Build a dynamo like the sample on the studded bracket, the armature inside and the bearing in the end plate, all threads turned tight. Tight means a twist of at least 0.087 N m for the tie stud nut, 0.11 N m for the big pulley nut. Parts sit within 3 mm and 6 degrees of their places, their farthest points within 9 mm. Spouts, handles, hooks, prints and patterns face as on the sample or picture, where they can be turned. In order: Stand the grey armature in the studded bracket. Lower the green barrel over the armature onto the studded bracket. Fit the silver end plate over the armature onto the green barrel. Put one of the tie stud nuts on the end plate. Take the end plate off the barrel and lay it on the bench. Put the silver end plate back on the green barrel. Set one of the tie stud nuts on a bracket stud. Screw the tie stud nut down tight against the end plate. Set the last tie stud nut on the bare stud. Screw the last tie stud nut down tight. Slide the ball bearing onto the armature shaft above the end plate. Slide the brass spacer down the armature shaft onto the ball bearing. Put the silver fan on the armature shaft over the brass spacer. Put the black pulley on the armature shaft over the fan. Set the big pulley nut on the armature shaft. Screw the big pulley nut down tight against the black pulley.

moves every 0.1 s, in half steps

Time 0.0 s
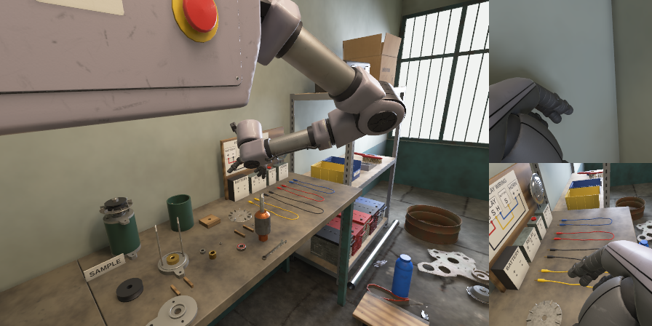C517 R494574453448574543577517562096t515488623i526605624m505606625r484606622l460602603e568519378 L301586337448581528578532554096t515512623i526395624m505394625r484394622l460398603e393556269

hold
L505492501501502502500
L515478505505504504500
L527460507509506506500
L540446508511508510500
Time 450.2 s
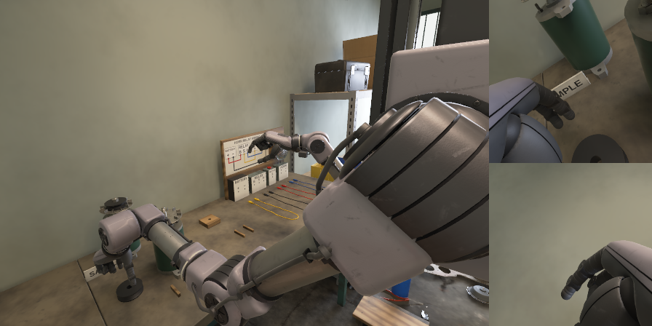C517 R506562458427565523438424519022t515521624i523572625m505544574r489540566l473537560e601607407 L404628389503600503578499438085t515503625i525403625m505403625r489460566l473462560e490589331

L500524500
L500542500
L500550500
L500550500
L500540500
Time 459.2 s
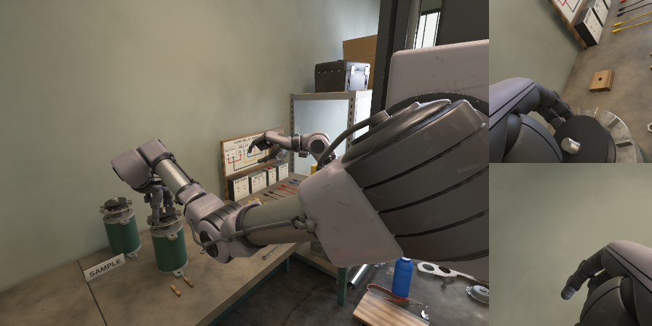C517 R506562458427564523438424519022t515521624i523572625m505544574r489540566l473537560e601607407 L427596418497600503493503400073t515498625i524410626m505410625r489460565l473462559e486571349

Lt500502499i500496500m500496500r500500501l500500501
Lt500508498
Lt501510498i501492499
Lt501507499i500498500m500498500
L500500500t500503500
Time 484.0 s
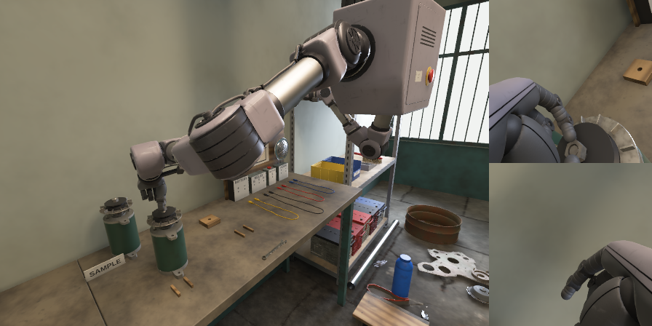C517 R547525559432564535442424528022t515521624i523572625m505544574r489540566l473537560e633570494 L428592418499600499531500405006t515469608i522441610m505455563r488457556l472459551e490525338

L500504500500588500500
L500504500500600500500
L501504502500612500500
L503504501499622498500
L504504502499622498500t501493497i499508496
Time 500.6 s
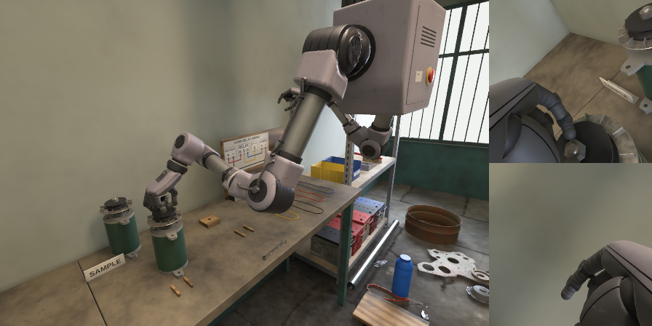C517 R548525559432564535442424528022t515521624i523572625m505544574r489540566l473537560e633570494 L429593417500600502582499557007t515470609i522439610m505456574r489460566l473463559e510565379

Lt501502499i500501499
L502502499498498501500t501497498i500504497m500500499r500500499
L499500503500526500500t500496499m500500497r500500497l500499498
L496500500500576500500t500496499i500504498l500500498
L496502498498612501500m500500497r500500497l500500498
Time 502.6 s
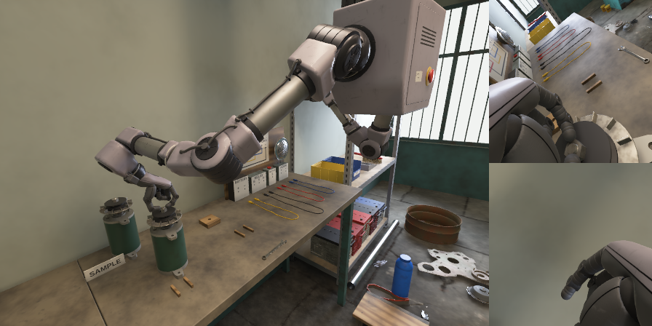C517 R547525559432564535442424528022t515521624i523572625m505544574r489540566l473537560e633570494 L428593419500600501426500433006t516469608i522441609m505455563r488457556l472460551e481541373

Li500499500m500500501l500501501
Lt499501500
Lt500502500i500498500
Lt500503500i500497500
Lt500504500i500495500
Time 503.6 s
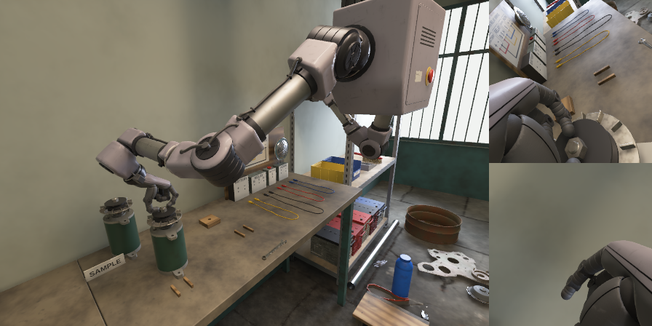C517 R547525559432565534442424528022t515521624i523572625m505544574r489540566l473537560e633570494 L427594418499600499451499413013t516473608i523435609m505456570r489459563l473462557e484539362

L500500496502382499500r500501503l500501502
L500498500503392501500t500500501i500499501
L501500502503404501500m500500501r500500501l500500501
L501500502503412501500
L503500501504414502500
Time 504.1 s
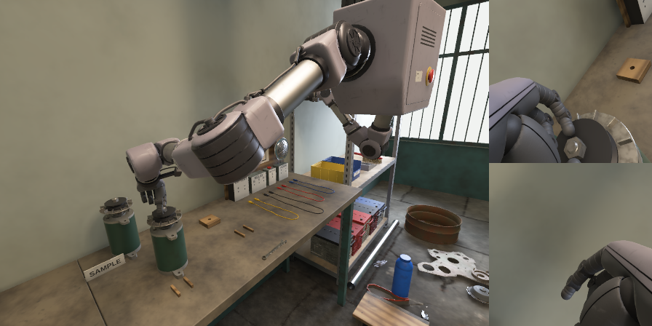C517 R547525559432565534442424528022t515521624i523572625m505544574r489540566l473537560e633570494 L427594418501600499539498408013t516473609i523434610m505457574r489460566l473462559e491528339

L504498500502414503500
L503500498501408502500
L501500497501394502500
L501500497501378502500
L502500499498374501500
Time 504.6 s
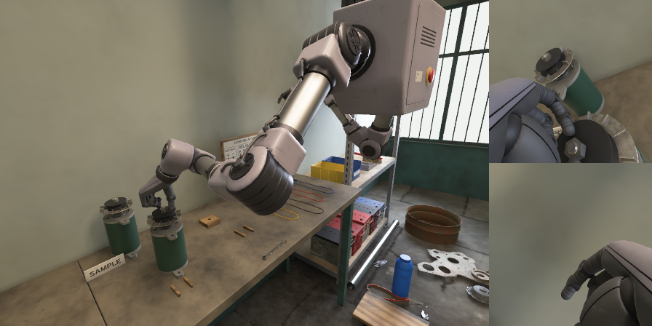C517 R547525559432565535442424528022t515521624i523572625m505544574r489540566l473537560e633570494 L428593417501600501596500471013t516473609i523434610m505457574r489460566l473462559e504548346

L504500500498370501500t500497500i500503500
L505500501497372499500t500495500i500505500
L505500501497392499500i500506500
L504500502496440500500t500502500i500506500
L502500499496480500500i499506500
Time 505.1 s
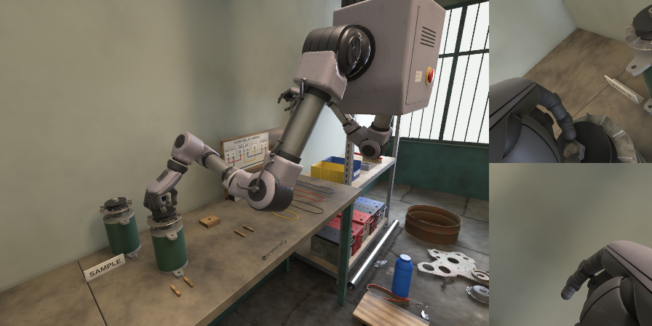C517 R547525559432564535442424528022t515521624i523572625m505544574r489540566l473537560e633570494 L428593417500600501580500560007t515470609i522439610m505457574r489460566l473462559e510565380

L502502496497496499500t500501499i500502499
L501502502499512498500t501496498i500503497m500500498r500500499l500500499
L499502503499554498500m500500497r500500497l500500498
L497502499500594500500t500495499i499505498m500500497l500500497
L499502498500612500500m500500497r500500497
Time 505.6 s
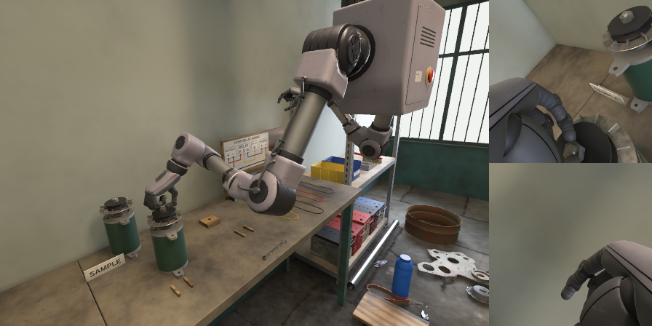C517 R547525559432565535442424528022t515521624i523572625m505544574r489540566l473537560e633570494 L428593417500600500595500531006t516470608i522441609m505457571r489460563l473462557e510563369

L499502498500616500500t500495499m500500497r500499498l500499498
L498502501502616499500t500494498i499506498r500499498l500499498
L500502500502612499500m500499498r500499498
L500502500502608499500m500499498r500499498l500499498
L500504500502600499500
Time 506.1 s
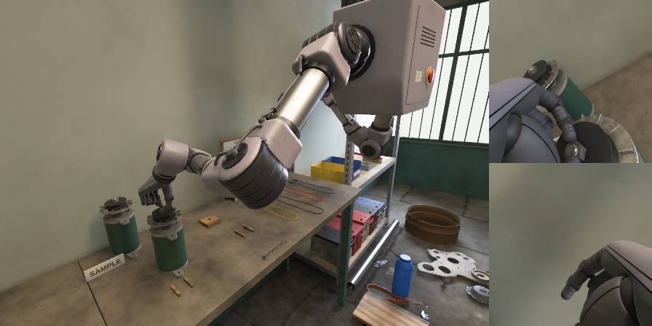C517 R547525559432564534442424528022t515521624i523572625m505544574r489540566l473537560e633570494 L428593418500600499578500438006t515470608i522442609m505456568r488459560l473461554e498537339

L500504500502596499500t501493498i499507497m500500498r500500499
L499504498500590500500t501492497r500500499l500500499
L499504498500590500500t502491497i500508496r500500498
L499504498499594498500
L500504500499600498500t501490496i499509495m500500498r500499498l500499499
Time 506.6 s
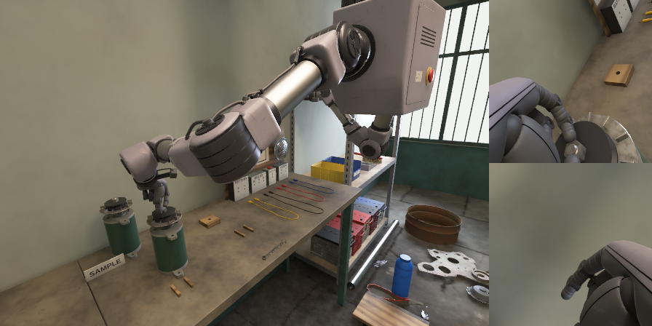C517 R548525559432565535442424528022t515521624i523572625m505544574r489540566l473537560e633570494 L428593418500600499508499400006t516469608i522441609m505456566r488458558l472461553e489530344

L500504500502608499500
L501504502502604499500t501493498i500507497
L501502502502566499500t501498499i500503499m500500501r500501501l500501500
L501502502499522498500t500501500i500500501l500501501
Lt499501500i500499500
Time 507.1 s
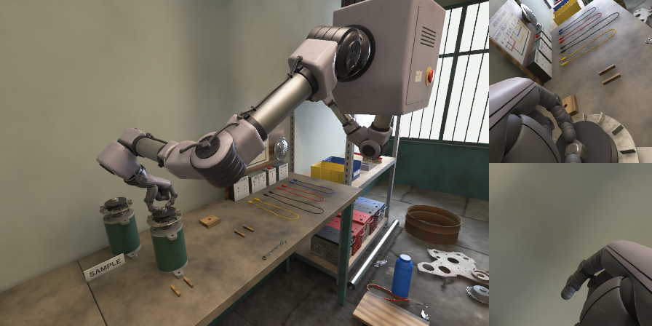C517 R547525559432564535442424528022t515521624i523572625m505544574r489540566l473537560e633570494 L428593419500600501446500416006t517470608i522441609m505456565r488458558l472461552e483539364

Lt499501500m500500501
Lt500502500i500498500
Lt500504500i500496500
Lt500505500i500496500
Lt500502500i501496500m500501503r500501503l500501503
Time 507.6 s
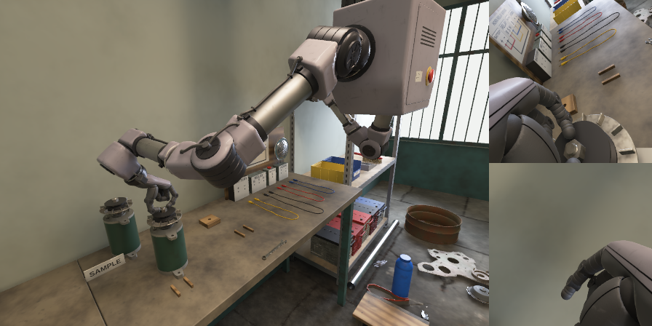C517 R547525559432565535442424528022t515521624i523572625m505544574r489540566l473537560e633570494 L428594419500600500447500415012t516474608i522437609m505456566r488458558l472461553e483540364

L499500498500494500500i500497500m500500505r500501505l500501504
L497502499500468500500t500499500m500500506r500501506l500501504
L498504497500440500500m500500505r500501505l500501503
L498504497501420502500l500501502
L498504497501416502500m500500502l500500502
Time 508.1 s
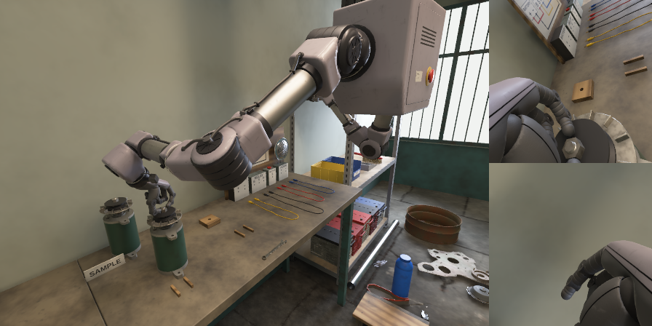C517 R547525559432565534442424528022t515521624i523572625m505544574r489540566l473537560e633570494 L428594418500600499479499402013t516474608i523434609m505457573r489460565l473463558e487535352

L498502497501414502500
L499502498501416502500
L502504499503414501500r500500501
L503502501503422501500t500498500i500502500
L501500502504452502500t500495500i500505500
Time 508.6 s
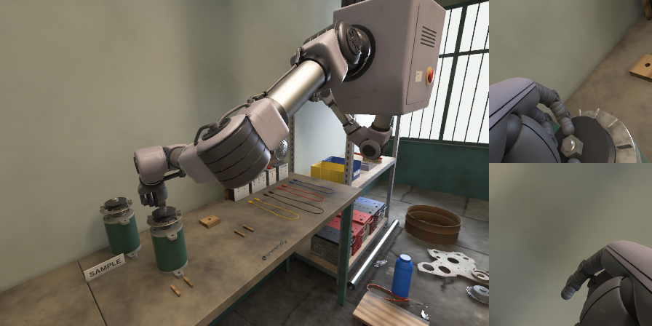C517 R548525559432565534442424528022t515521624i523572625m505544574r489540566l473537560e633570494 L427595417501600500550499414013t516473608i523434609m505456574r489460566l473462560e493530338

hold
Li500505500
Lt500503500i500505500
Lt500502500i500501500
Lt501489495i499510494m500500498r500499498l500500499
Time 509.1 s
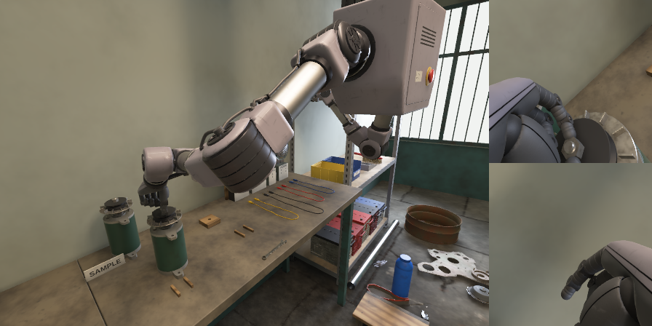C517 R547525559432564535442424528022t515521624i523572625m505544574r489540566l473537560e633570494 L427595418499600501558501418009t516472608i522440610m505456574r489460566l473462560e495531338

Lt503480491i499517488m500500497r500500497l500500497
L500500500499508498500t501486495i499512493m500500497r500500497
L500502500497538499500i499513493m500500497r500500497l500500498
L500502500497566499500m500500497r500500497l500500498
L500500500500570500500t502486494i499514492m500500497r500500497l500500498
